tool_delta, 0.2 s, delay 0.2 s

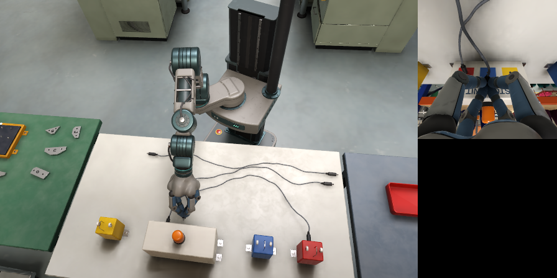R -152 982 298, -7 82 -57, 62 -40 -67, 5, tips 0 -15 154, 14 0 154, 0 9 157, -8 0 157. Base. Camera 1100, -6 85 52, 100 7 0

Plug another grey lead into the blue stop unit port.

R514489532500502498495t500518489i471500479m500465471r535500471 B500500500
